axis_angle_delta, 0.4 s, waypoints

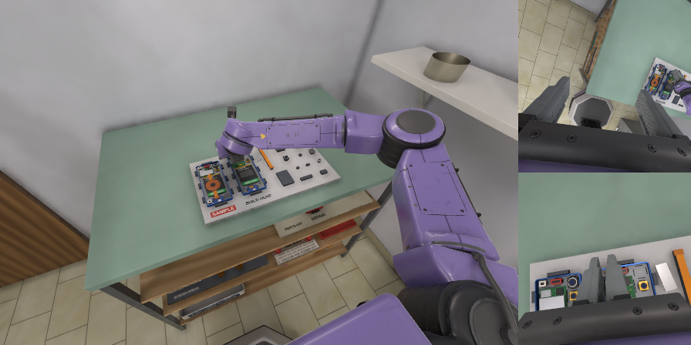R 645 -139 47, 63 0 -78, 0 -100 0, 11. L 506 339 384, 28 -18 -94, 17 -96 23, 94. Base. Head -22 48. Camera 123 -29 530, 62 -25 -74, -37 -93 0

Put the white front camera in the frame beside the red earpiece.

right position: -0.1 0.0 -0.8; rotation: -0.56 -0.51 0.65 0.1; gripper: 0.8
